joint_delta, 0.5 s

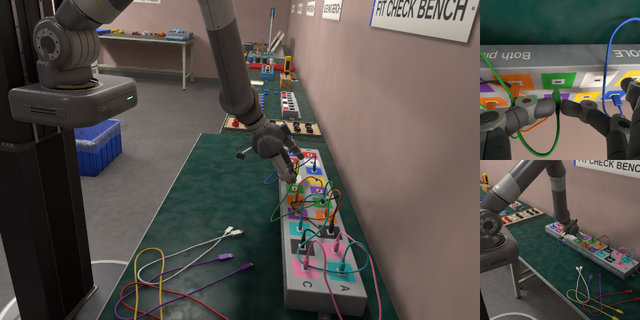R joints 4 44 18 123 17 -26 -97, 641 147 844, 58 20 -79, -18 98 12, 5, tips 0 -18 159, 30 95 176, 0 10 160, -30 95 176. Torso joints 786. Base. Camera 689 -799 1280, -20 90 -39, 97 24 6

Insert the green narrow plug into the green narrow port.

R496514496490498494502495t500507496i500499500m500491495r500499501 B500500500
